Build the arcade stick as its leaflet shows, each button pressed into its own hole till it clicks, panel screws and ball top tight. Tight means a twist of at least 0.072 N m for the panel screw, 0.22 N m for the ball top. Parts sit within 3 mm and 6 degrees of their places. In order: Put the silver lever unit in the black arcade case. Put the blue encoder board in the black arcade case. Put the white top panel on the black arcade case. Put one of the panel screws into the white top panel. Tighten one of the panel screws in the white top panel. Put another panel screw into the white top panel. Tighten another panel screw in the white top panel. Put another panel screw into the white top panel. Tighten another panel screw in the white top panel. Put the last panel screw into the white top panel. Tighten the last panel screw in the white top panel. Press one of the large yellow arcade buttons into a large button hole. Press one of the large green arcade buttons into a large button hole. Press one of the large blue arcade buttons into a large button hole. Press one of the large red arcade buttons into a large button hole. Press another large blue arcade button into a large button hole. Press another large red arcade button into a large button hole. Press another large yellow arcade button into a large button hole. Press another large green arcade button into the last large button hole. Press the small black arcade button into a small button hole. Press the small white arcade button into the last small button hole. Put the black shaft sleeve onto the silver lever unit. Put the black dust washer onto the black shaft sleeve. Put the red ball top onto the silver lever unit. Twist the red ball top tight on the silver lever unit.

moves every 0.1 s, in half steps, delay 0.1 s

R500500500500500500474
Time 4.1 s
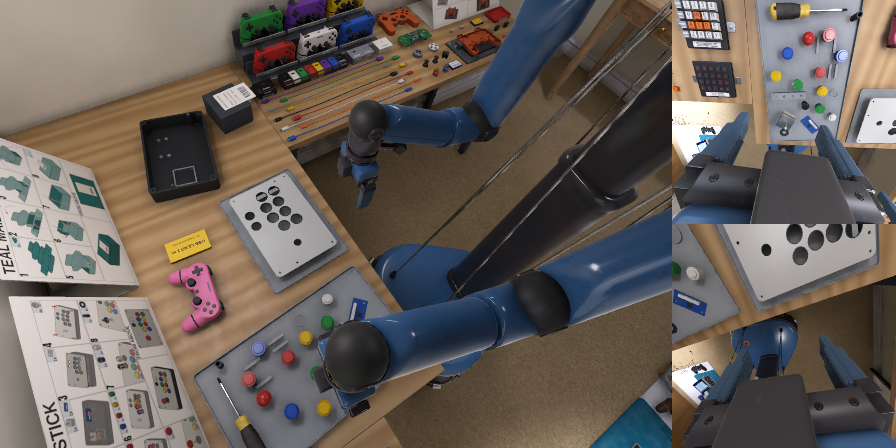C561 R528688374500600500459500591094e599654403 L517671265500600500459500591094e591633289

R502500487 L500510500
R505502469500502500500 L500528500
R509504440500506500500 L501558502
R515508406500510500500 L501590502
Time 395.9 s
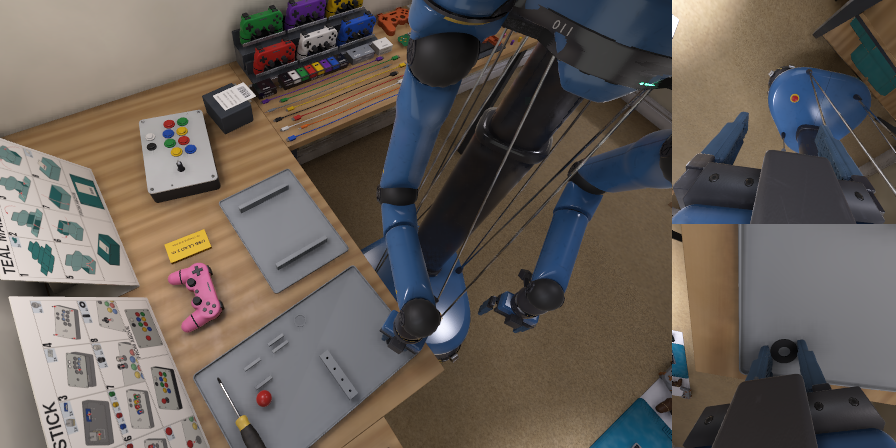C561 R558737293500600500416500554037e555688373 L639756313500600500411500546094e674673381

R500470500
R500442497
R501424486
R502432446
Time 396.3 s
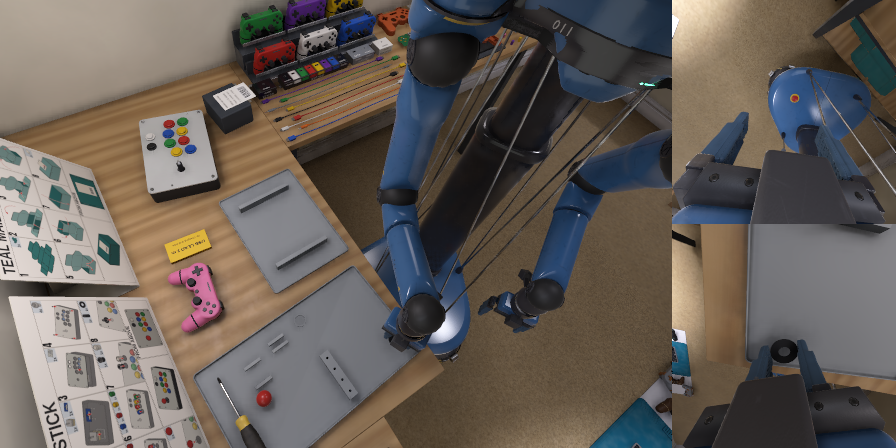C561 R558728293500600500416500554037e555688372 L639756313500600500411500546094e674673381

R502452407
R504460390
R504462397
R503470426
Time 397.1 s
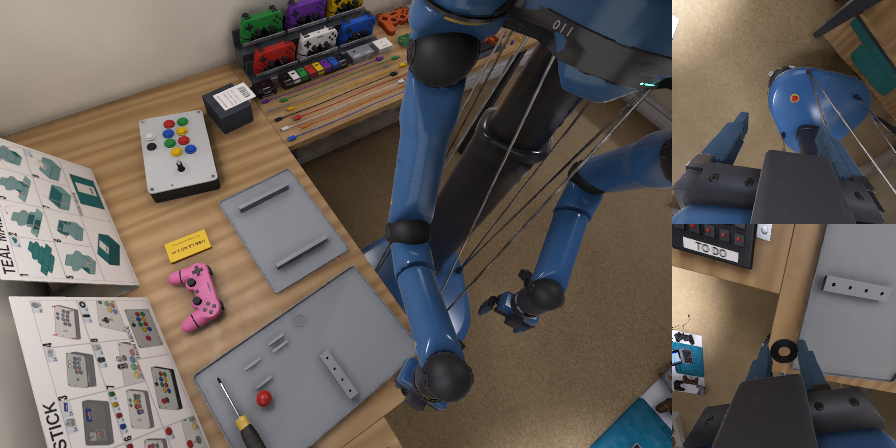C561 R559713264500600500416500554037e557678341 L639756313500600500411500546094e674673381

hold
R480500501
R457500502
R423500505
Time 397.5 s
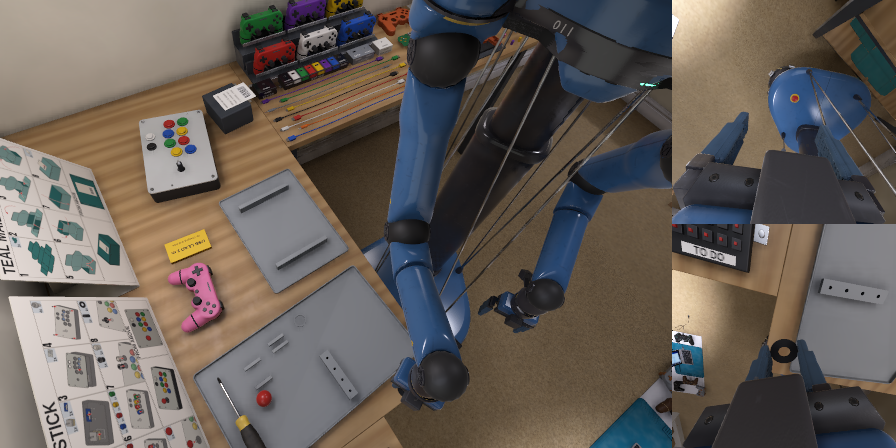C561 R556713264500600500416500554037e556678341 L639756313500600500411500546094e674673381

R394500508
R380500513
R376500518
R377500528500502503500
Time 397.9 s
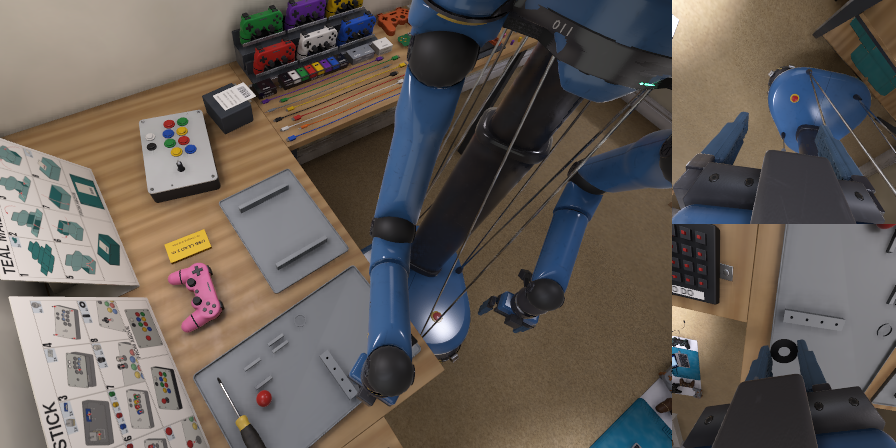C561 R533713266500600500416500554037e548678342 L639756313500600500411500546094e674673381

R381500535
R383500544
R385500550
R389500557
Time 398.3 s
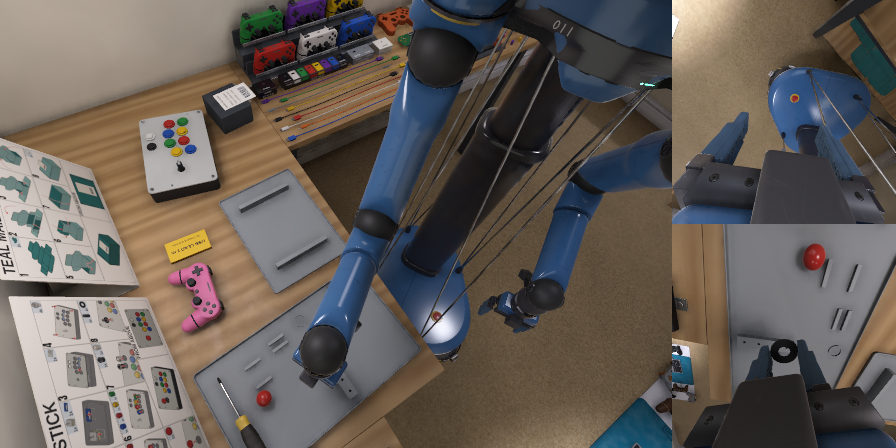C561 R506713275500600500416500555037e539678345 L639756313500600500411500546094e674673381

R393500562
R396498569
R400498574
R404500579
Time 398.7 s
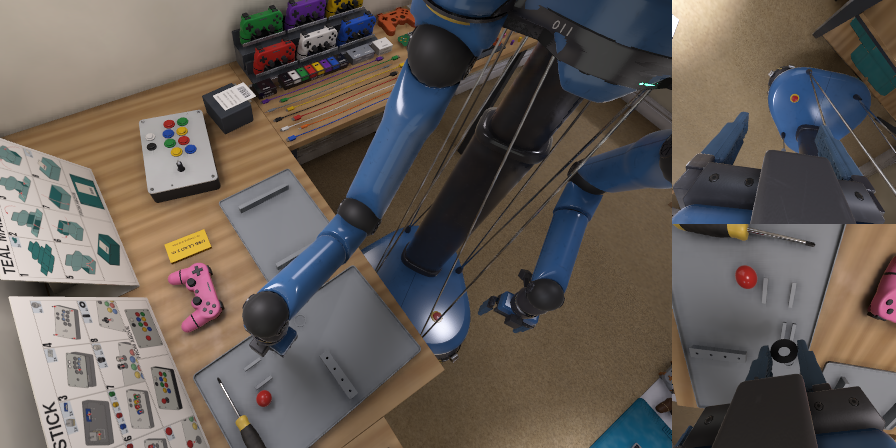C561 R483713289500600499416500555037e530678350 L639756313500600500411500546094e674673381

R408500583
R413498589
R418498595
R425500600
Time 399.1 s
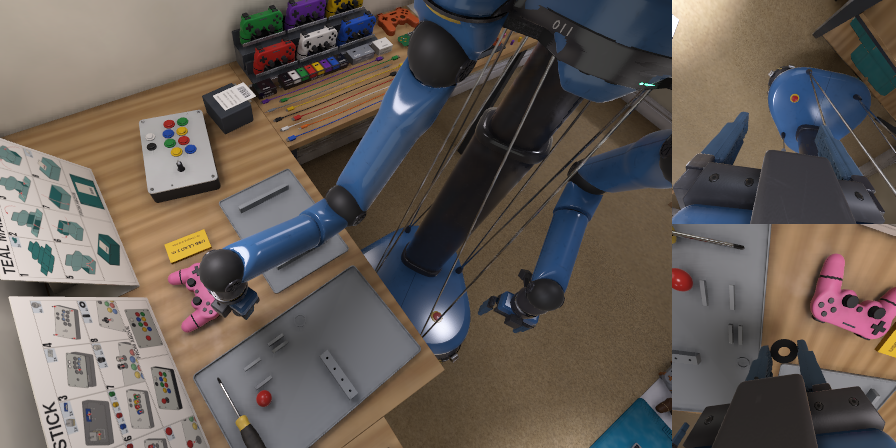C561 R463713308500600499416500555037e523678356 L639756313500600500411500546094e674673381

R430500603501502502500
R436500607
R441498610
R449498614
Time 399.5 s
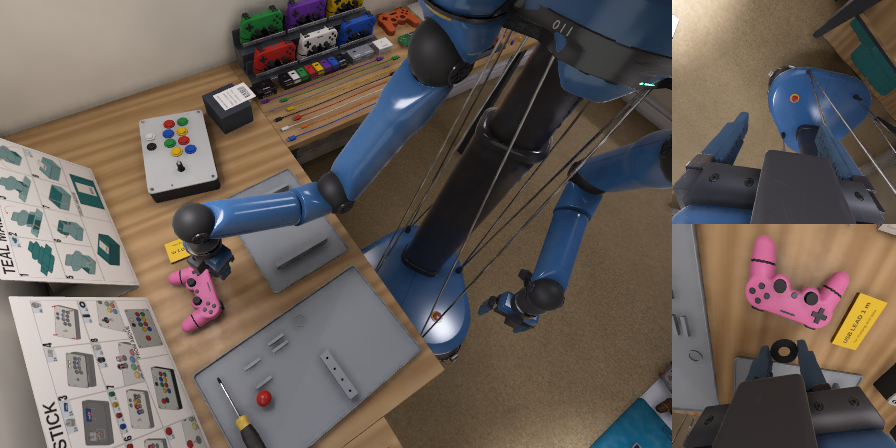C561 R447713332499600499417500556037e517678365 L639756313500600500411500546094e674673381

R455500617
R463500620
R470500620
R477500622
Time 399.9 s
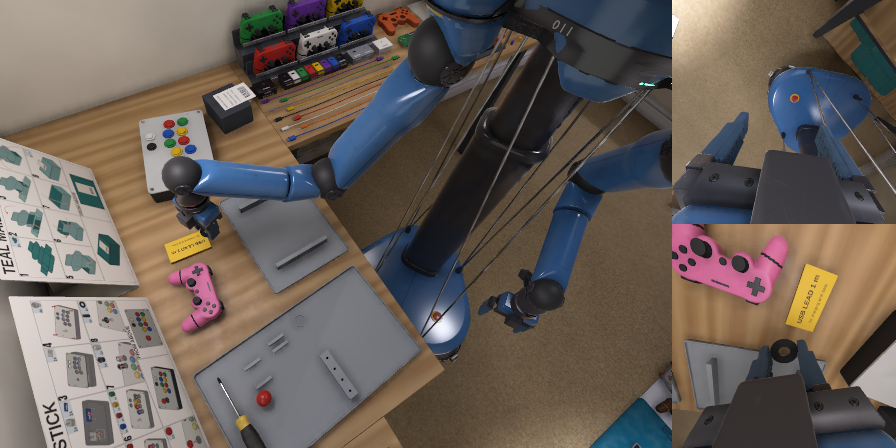C561 R438713358499600499417500556037e513678374 L639756313500600500411500546094e674673381

R478500623502502499500
R466500618
R450500611
R432500602
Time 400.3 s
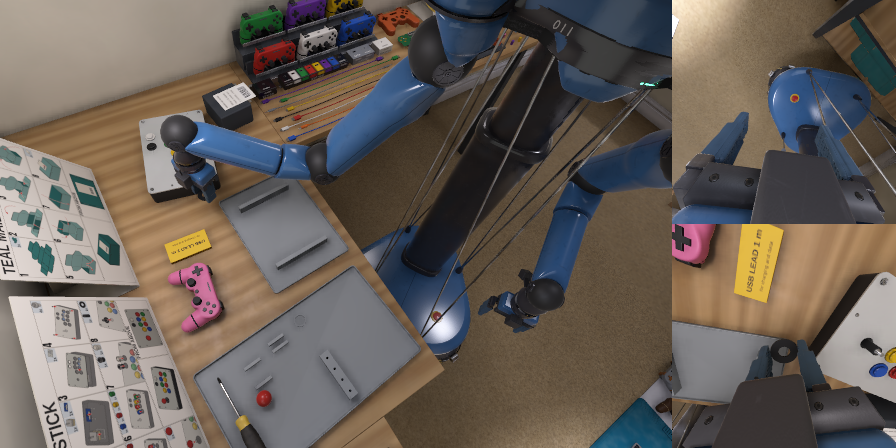C561 R431714384500600499417500556037e509677384 L639756313500600500411500546094e674673381

R420498594
R415498585
R421502574
R449514548
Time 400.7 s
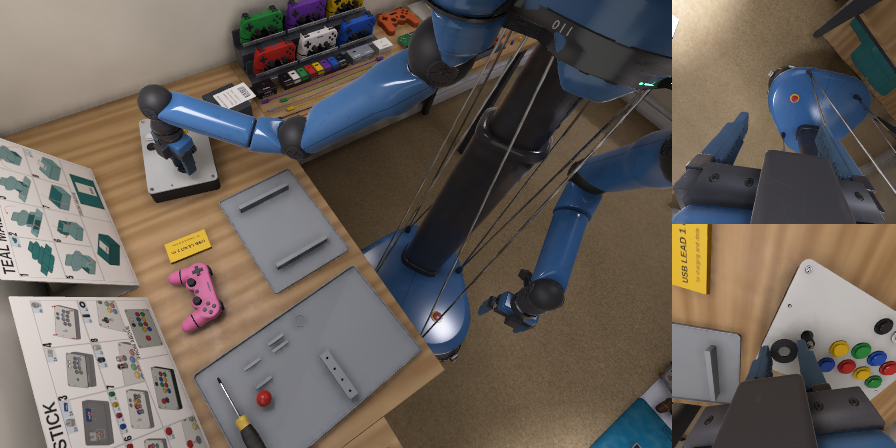C561 R414714405501600500417501556037e495666393 L639756313500600500411500546094e674673381

R477524519
R494518502
hold
hold
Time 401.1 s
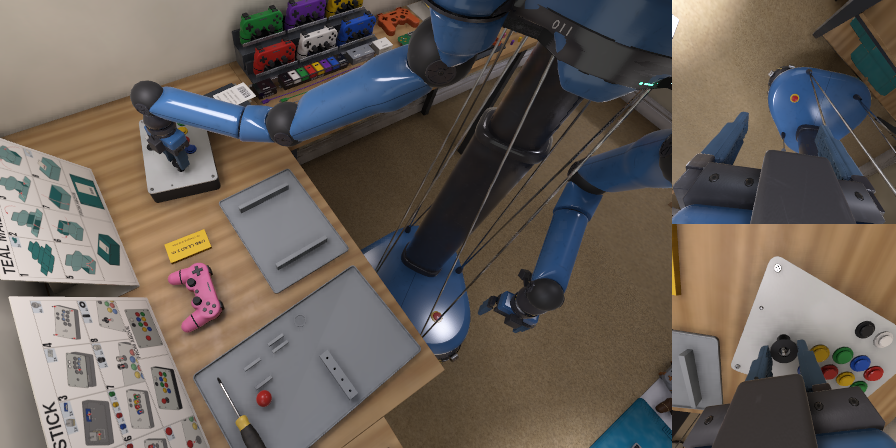C561 R409718410500600500417500556037e488659396 L639756313500600500411500546094e674673381

hold
R497500497
R497502497
R499506498
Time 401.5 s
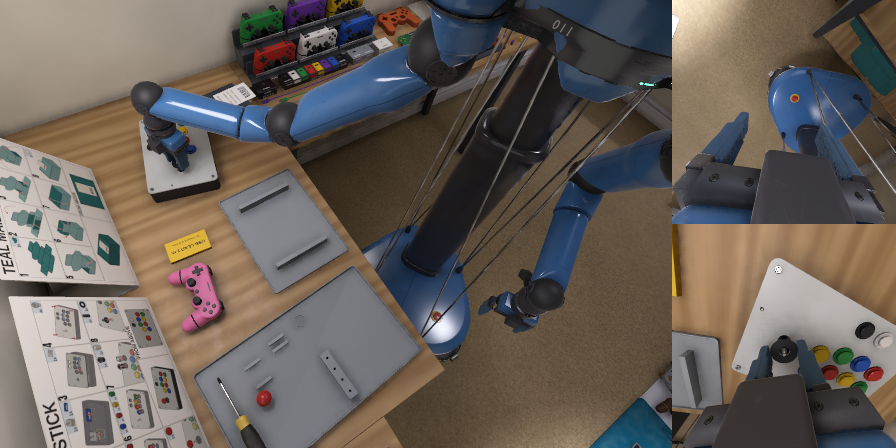C561 R409718409500600500417500556037e488659396 L639756313500600500411500546094e674673381

R499510498
R500516500
R502522499
R502526499
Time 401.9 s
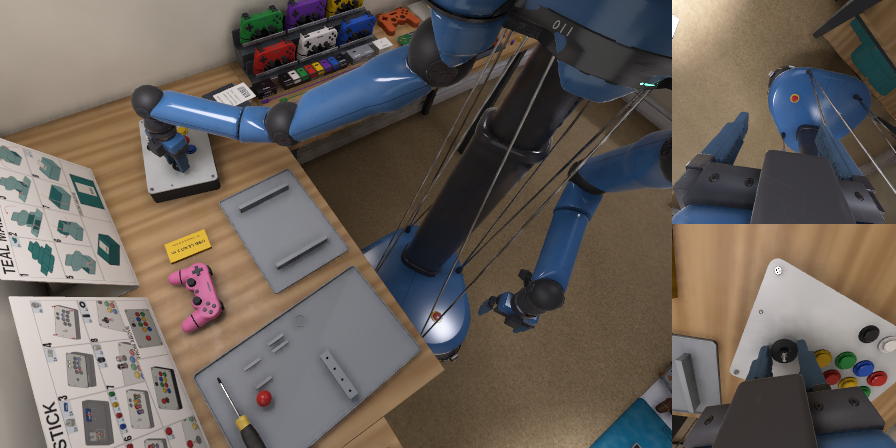C561 R409721409500600500417500556037e488659396 L639756313500600500411500546094e674673381

R500524500
R500514500
hold
hold
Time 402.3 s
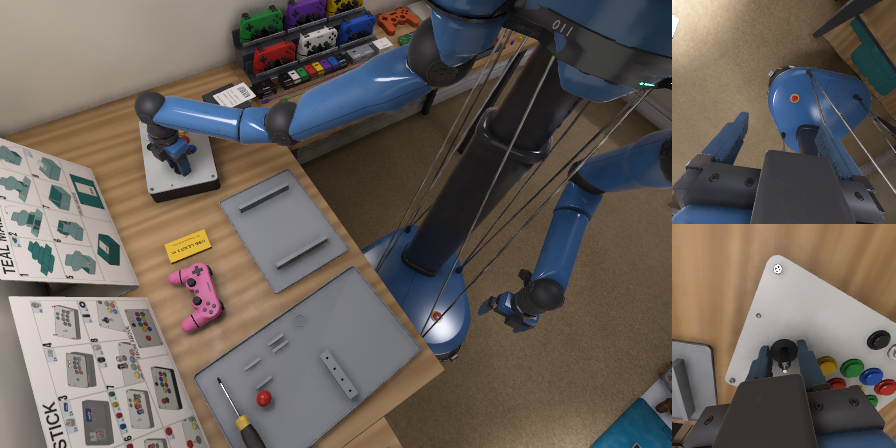C561 R409724409500600500417500556037e488658396 L639756313500600500411500546094e674673381

R500502500500500500510
R500502500500500500507
hold
hold
R502496499
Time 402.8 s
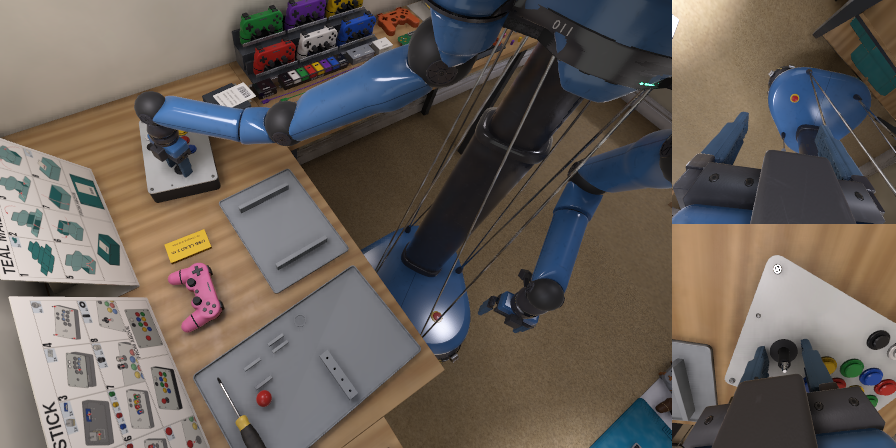C561 R409724409500600500417500556046e488658396 L639756313500600500411500546094e674673381

R500486500
R498470501
R498456501
R500454500
